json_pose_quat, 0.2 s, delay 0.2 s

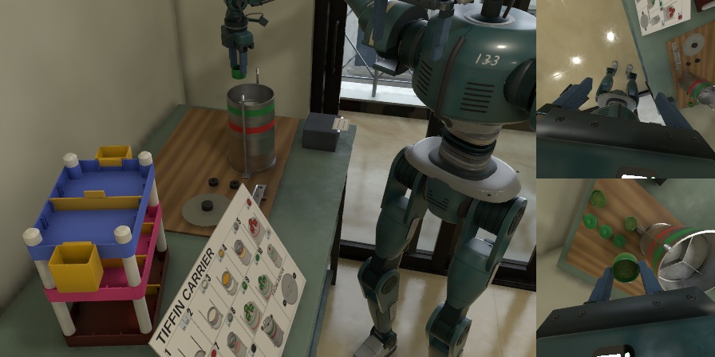R 202 -656 274, -1 -1 -100, 11 99 -1, 44. L 352 16 586, 0 0 -100, 0 -100 0, 110. Base. Camera 1080 488 916, -53 -61 -60, -75 66 -1
{"right": {"position": [0.202, -0.656, 0.274], "rotation": [0.005, -0.057, -0.998, 0.006], "gripper": 0.044}, "left": {"position": [0.352, 0.016, 0.586], "rotation": [0.000, -1.000, 0.000, 0.000], "gripper": 0.110}, "base": [0.000, 0.000, 0.000]}

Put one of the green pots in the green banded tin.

{"right": {"position": [0.261, -0.589, 0.299], "rotation": [0.002, -0.186, -0.982, 0.004], "gripper": 0.040}}
